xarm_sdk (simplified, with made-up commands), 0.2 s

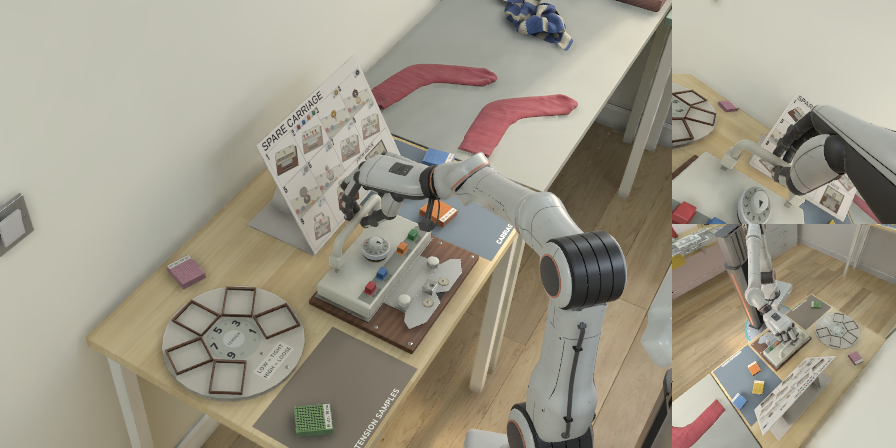R 457 -445 148, 36 -13 -92, 86 -33 39, 12, tips 21 48 176, 34 82 178, 9 82 177, -14 60 80, -31 59 72. Base. Camera 277 847 1391, 12 -71 -70, -98 -19 1
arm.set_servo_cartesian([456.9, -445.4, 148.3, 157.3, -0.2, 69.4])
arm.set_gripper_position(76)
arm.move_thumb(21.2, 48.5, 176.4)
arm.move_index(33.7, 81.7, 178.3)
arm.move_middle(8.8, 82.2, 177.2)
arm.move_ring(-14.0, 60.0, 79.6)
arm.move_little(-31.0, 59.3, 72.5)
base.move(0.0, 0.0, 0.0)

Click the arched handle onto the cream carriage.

arm.set_servo_cartesian([456.0, -445.1, 147.6, 157.4, -0.2, 68.9])
arm.set_gripper_position(2)
arm.move_thumb(24.6, 75.2, 166.8)
arm.move_index(30.9, 67.2, 172.7)
arm.move_middle(8.1, 70.6, 171.8)
arm.move_ring(-14.2, 60.3, 79.2)
arm.move_little(-30.4, 59.3, 72.5)
base.move(-0.1, -0.1, 0.0)
